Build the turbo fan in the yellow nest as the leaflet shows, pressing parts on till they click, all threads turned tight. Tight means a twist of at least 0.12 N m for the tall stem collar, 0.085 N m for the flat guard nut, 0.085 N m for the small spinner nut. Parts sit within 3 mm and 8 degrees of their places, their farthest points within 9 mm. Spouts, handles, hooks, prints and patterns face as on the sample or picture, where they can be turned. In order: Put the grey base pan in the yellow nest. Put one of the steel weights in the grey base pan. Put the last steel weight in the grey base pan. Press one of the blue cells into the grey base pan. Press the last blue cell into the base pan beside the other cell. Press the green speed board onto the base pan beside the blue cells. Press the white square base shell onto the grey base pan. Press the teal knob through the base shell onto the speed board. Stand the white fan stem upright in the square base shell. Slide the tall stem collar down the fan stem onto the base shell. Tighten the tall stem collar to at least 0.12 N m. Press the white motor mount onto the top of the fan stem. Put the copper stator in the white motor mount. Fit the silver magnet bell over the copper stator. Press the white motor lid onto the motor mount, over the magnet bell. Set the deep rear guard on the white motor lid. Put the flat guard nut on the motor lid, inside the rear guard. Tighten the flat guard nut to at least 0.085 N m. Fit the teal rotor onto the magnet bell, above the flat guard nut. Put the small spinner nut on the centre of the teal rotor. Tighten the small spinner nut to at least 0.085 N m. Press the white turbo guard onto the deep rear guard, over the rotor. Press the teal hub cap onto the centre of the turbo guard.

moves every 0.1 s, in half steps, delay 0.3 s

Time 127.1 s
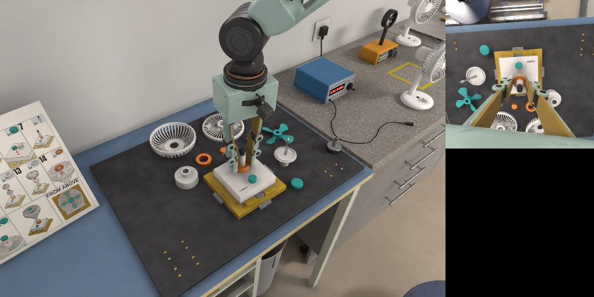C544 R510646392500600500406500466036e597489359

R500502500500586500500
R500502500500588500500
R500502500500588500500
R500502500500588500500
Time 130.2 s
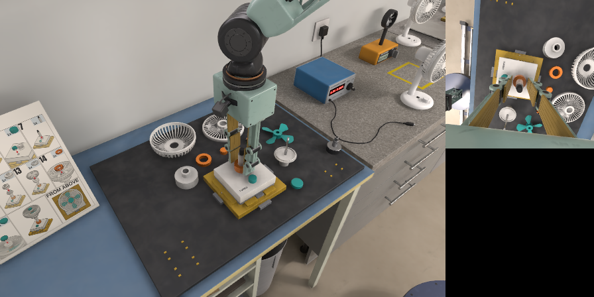C544 R510647392500600500438500578045e597490359

R500500500500414500500
R500500500500414500500
R500500500500414500500
R500500500500414500500
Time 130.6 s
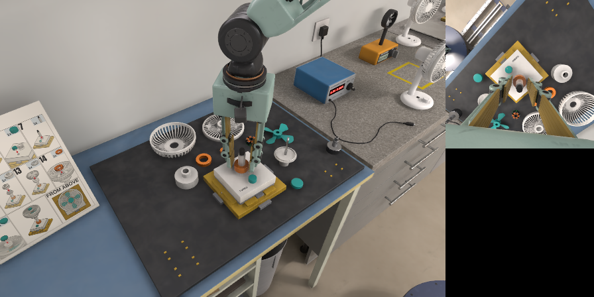C544 R510647392500600500402500519045e597489359

R500500500500414500500
R500500500500414500500
R500500500500414500500
R500500500500414500500
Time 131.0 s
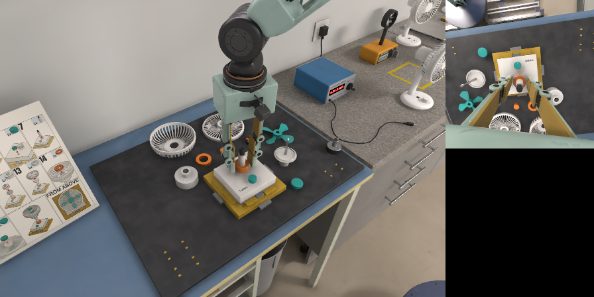C544 R510647392500600500406500466045e597489359

R500500500500414500500
R500500500500414500500
R500500500500414500500
R500500500500414500500
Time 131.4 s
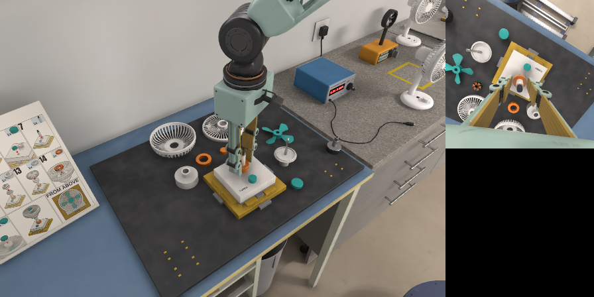C544 R510647392500600500444500417045e597489360

R500500500500414500500
R500500500500414500500
R500500500500414500500
R500500500500414500500
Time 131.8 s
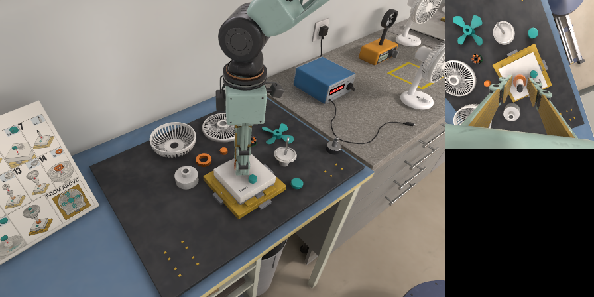C544 R510647392500600500511500401045e597489360

R500500500500414500500
R500500500502414501500
R500500500502414501500
R500500500500414500500
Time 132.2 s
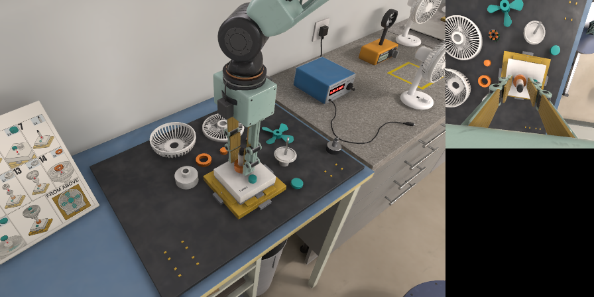C544 R510647392500600499567500426045e597490360

R500500500500414500500
R500500500500414500500
R501500498500414500500
R500502500500414500500
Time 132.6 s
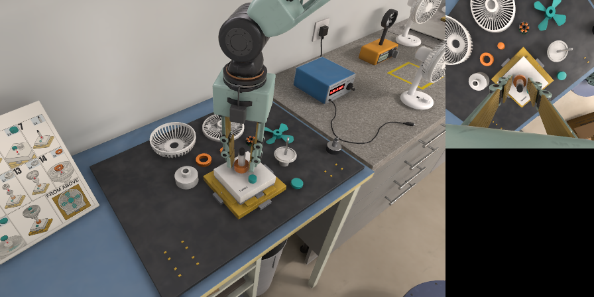C544 R510647392500600500596500472045e597489359

R500500500500414500500
R500500500500414500500
R500500500500436500500
R500500500500470500500
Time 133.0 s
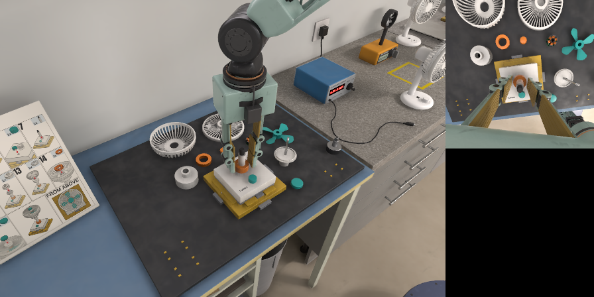C544 R510647392500600500594500534045e597490360

hold
hold
R500500500500502500487
hold
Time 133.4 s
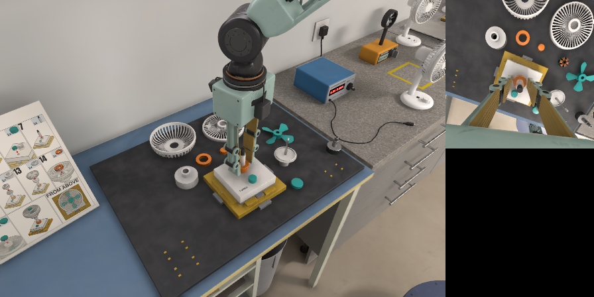C544 R510647392500600500564500577045e597490360

hold
hold
hold
hold
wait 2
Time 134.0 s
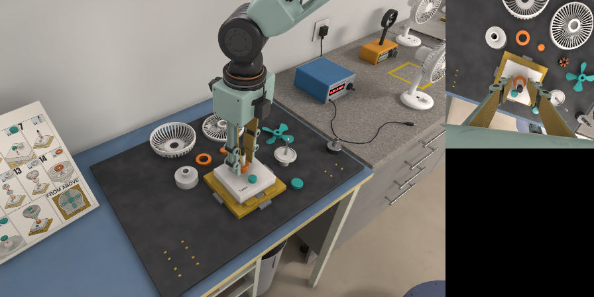C544 R510647392500600500565500576045e597490360

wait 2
R500500500500534500500
R500500500500570500500
R500500500500590500500
R500500500500590500500
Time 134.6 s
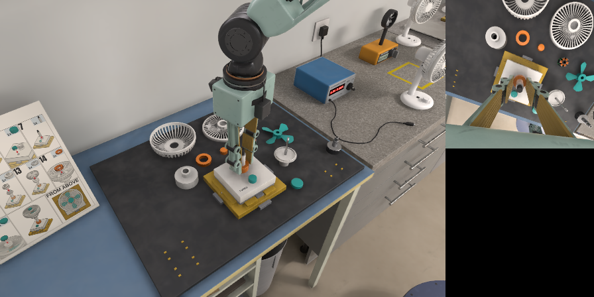C544 R510647392500600500565500576037e597489360

R500500500500590500500
R500500500500590500505
R500502500500592500500
R499502502500590500500
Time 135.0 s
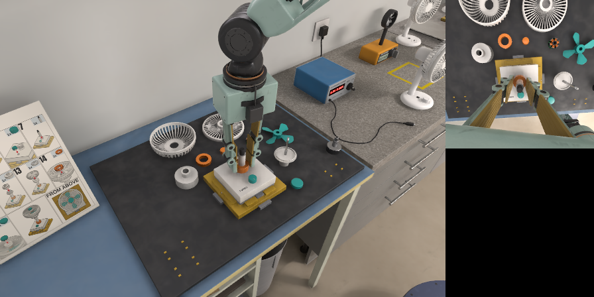C544 R510647392500600500592500540037e597489360

R500502500500590500500
R500500500500592500500
R498500499500590500500
R500500500500588500500
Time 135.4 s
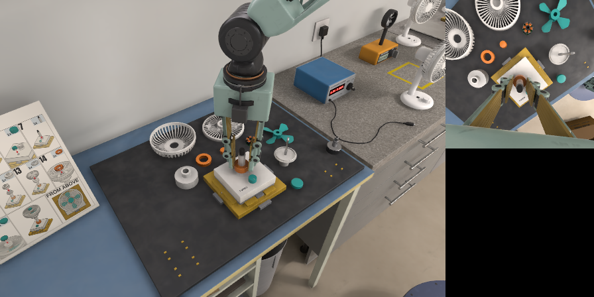C544 R510647392500600500598500479038e597489360

R500500500500592500500
R500500500500592500500
R500500500500590500500
R500500500500590500500
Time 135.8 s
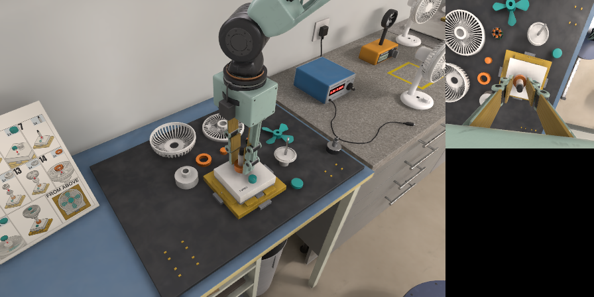C544 R510647392500600500561500421038e597489360

R500500500498592499500
R500500500498588499500
R500500500500560500500
R500500500500530500500
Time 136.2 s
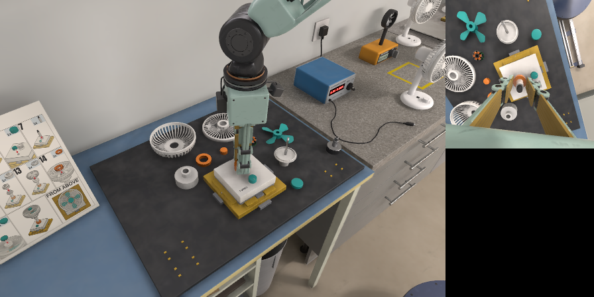C544 R510647392500600500503500400038e597489359

hold
hold
R500500500500538500500
R500500500500572500500
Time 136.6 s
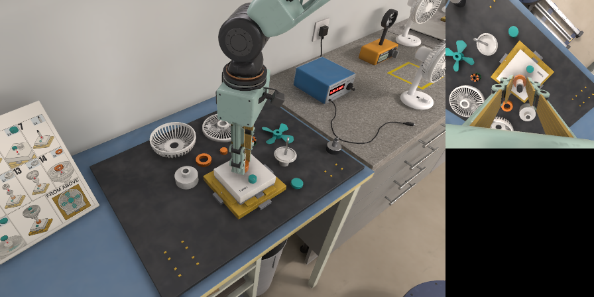C544 R510647392500600500463500407038e597489359

R500500500500588500500
R500500500500588500500
R500500500500592500500
R500500500500592500500
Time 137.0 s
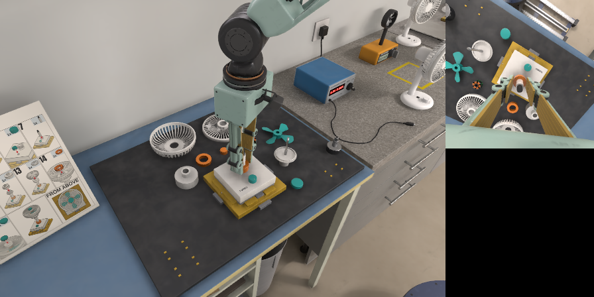C544 R510647392500600500440500420037e597489359

R500500500500590500500
R500500500500590500500
R500500500500590500500
R500500500500590500500
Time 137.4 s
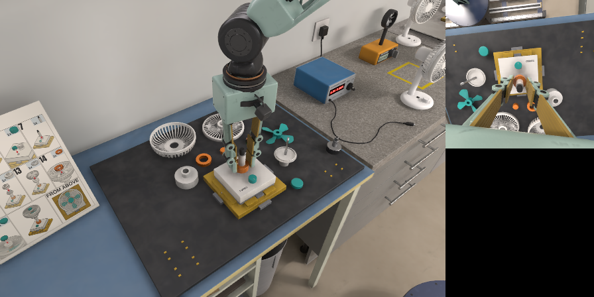C544 R510647392500600500405500469038e597490359

R500500500499568502500
R500502500499536502500
hold
hold
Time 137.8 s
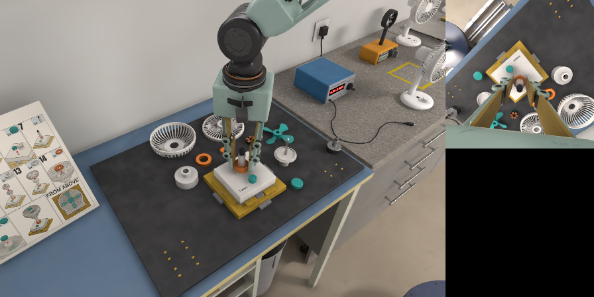C544 R510647392500600500405500530038e597490359

R500500500501502498511
hold
hold
hold
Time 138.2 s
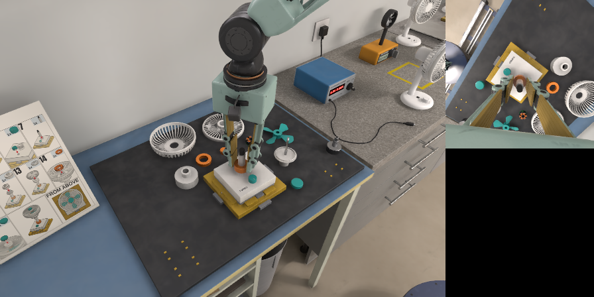C544 R510647392500600499410500544037e597489360

hold
hold
R500494500
R502486501
R504474508
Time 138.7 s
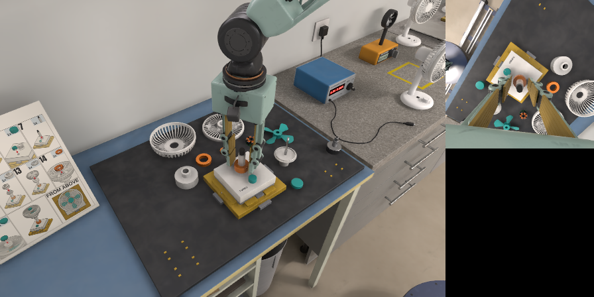C544 R510647392500600500410500544048e597490360

R510464516500500500475
R522462533
R537466547
R553474558
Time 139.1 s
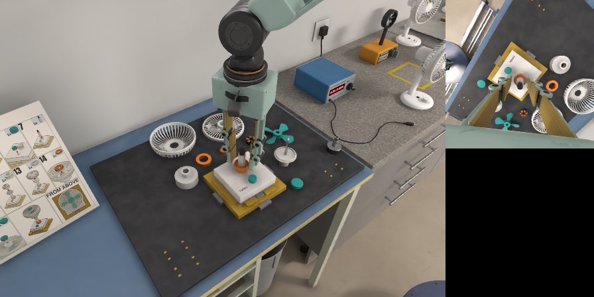C544 R511643393500600500410500544048e598488359

R566476558
R581480549
R585486538
R583492521
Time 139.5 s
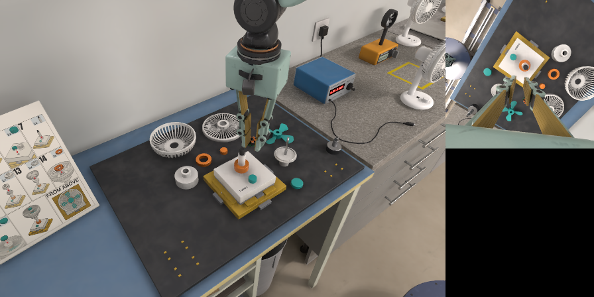C544 R519636403500600500410500544023e605484363

R572500512
R554508503
R533508501
R513508500
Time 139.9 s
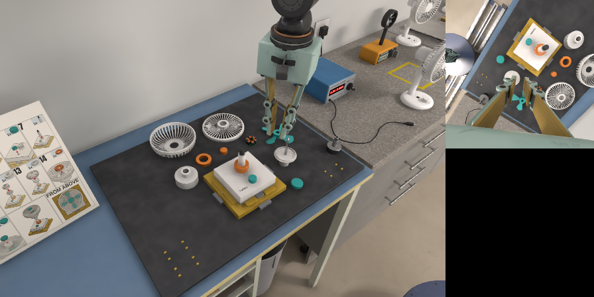C544 R536634410499600500410499544023e617476366

R503504500
hold
hold
R500500500
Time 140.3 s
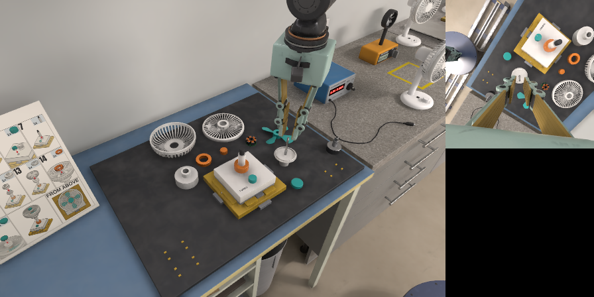C544 R542635410499600500410499544023e621474366

hold
hold
R500520500
R501542498
R500554500
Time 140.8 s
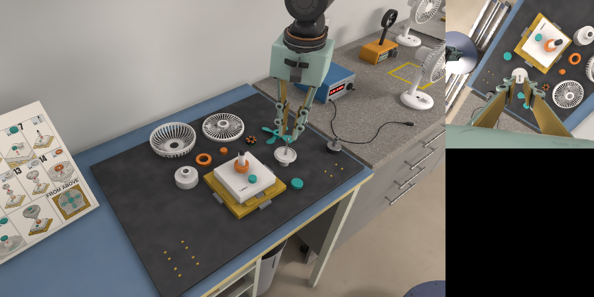C544 R542635410500600500410500544023e620474366

R503550500
R500548500
R500546500
R500534500
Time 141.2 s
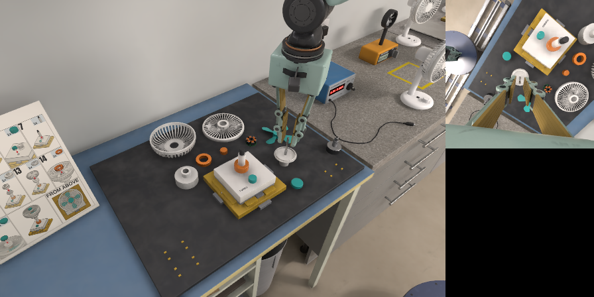C544 R542641410501600500410501544023e617477368

R503524500
R500514500
hold
hold
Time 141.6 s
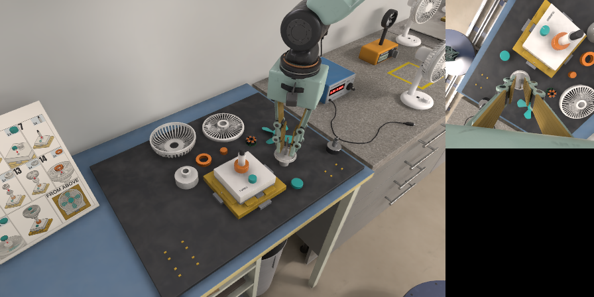C544 R542651410501600500410501544023e613481370

R500502500500500503476
hold
hold
R497502500500500500500
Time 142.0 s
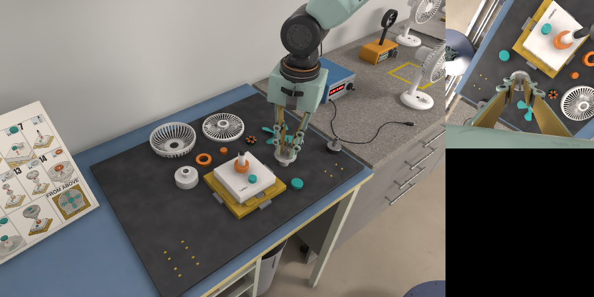C544 R543653410500600500410500544023e612482371

hold
hold
hold
hold
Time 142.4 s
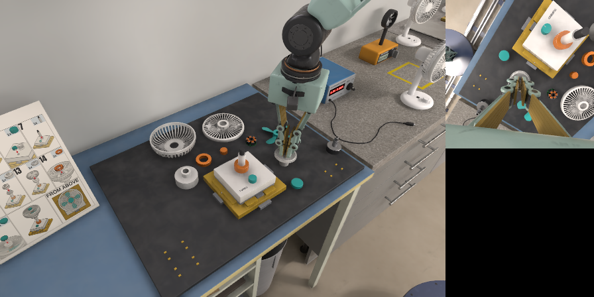C544 R543653410500600500410500544006e612481371

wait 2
R498492499
R497482497
R488462493
R474446487
R459430477
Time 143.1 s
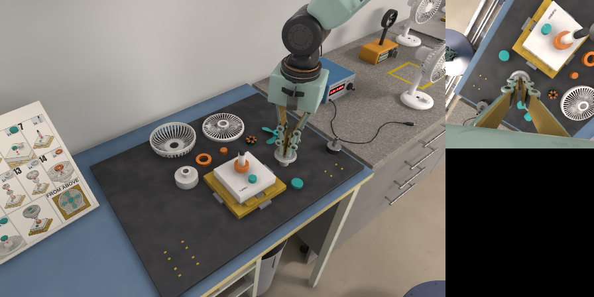C544 R542653410500600500410500544006e612481371

R447422470
R441418465
R436420464
R433424465
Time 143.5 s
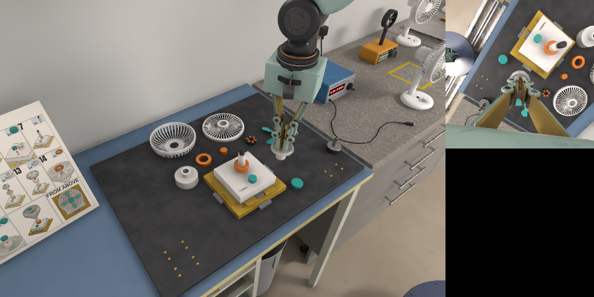C544 R537642407499600500410499545006e615478366

R432430463
R433450465
R437472467
R450494473
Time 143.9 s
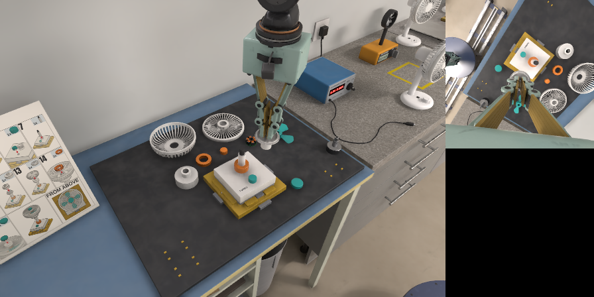C544 R525625400500600501410500545006e614476359

R467506481
R483506492
hold
R500500500
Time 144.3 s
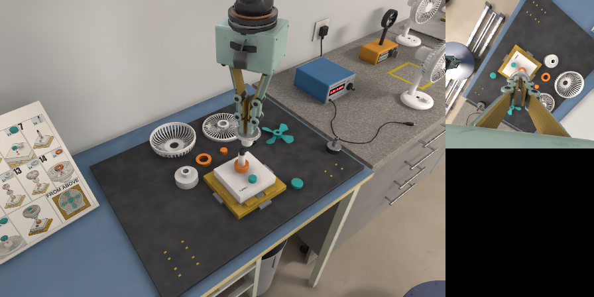C544 R512618394501600500410501545006e609479356

hold
hold
hold
hold
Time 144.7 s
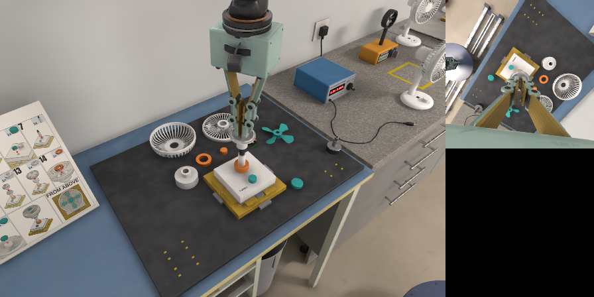C544 R510619393500600500410500544006e608479355

hold
R500508500
R500516500
R500520500
R501514498
hold
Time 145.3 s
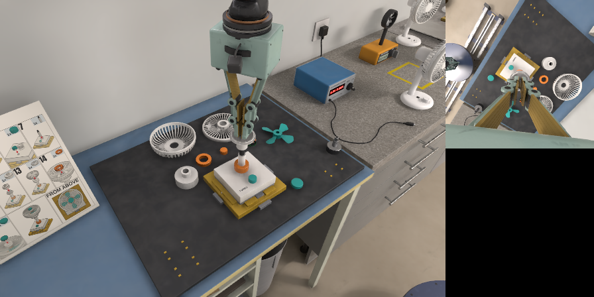C544 R510620392500600500410500544006e608479356

hold
hold
R499510502
R499520502
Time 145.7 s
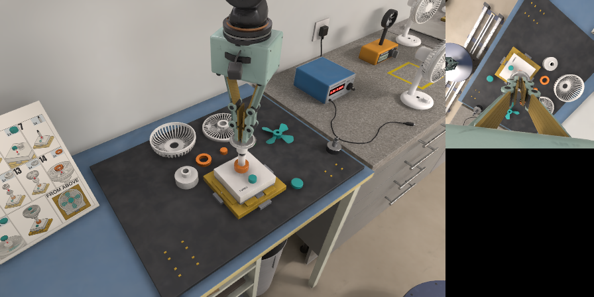C544 R510622392500600500410500544006e607480356

R500524500
R501516498
R500510500
R500512500
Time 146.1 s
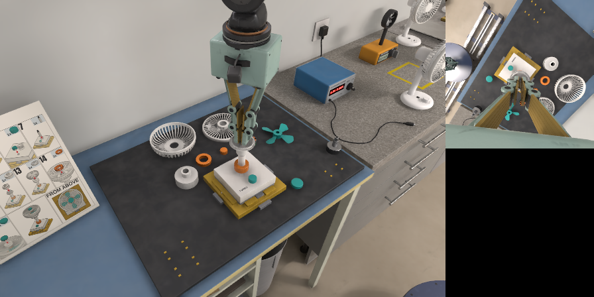C544 R510625392500600500410500544006e606481356

R500512500
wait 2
R500504500
R500498500
R500496500
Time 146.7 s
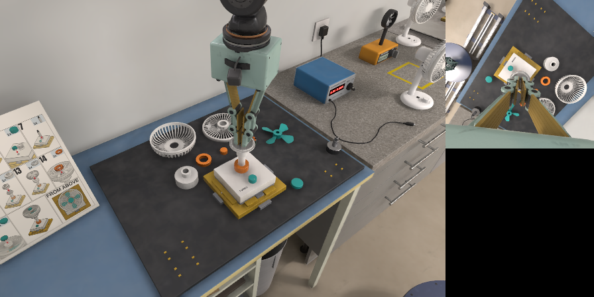C544 R510626392500600500410500544006e605482357

hold
hold
R500496500500500500511
hold
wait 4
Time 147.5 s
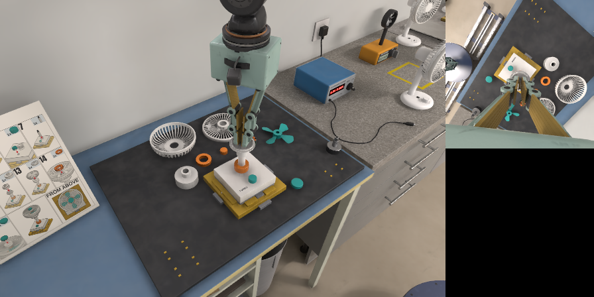C544 R510625392500600500410500544013e606481356

R500492500
R500480500
R500458500
R500442500500502500500
R502432504500504500500
